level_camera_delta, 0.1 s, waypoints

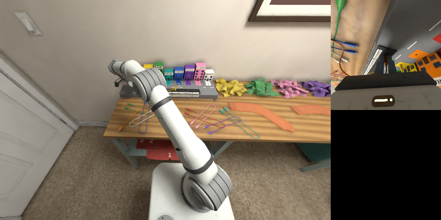R -183 514 655, 45 86 26, -48 -1 88, 11. Base. Camera 578, 0 76 65, 100 0 0

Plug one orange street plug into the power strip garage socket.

R500499500500500501515 B500500500
